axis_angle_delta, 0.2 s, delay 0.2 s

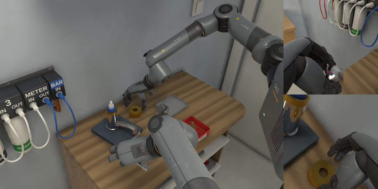R 589 -275 54, 0 1 -100, 97 -26 -1, 64, tips 17 7 124, 27 87 125, 6 87 124, -16 87 121. L 557 97 183, 30 -50 -81, -85 -53 1, 32, tips 17 -22 123, 26 -71 124, 6 -70 125, -14 -43 57. Base. Camera 435 595 796, 11 -78 -61, -99 -16 2

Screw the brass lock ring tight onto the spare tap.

right position: -0.1 0.0 -3.1; gripper: 6.3; thumb: 0.0 0.0 0.0; index: 0.0 0.0 0.0; middle: 0.0 0.0 0.0; ring: 0.0 0.0 0.0
left position: 0.0 0.0 0.0; gripper: 1.7; thumb: 0.7 -4.4 -2.0; index: -0.2 2.6 -0.9; middle: 0.0 2.4 -1.0; ring: 0.0 0.0 0.0
base: 0.0 0.0 0.0
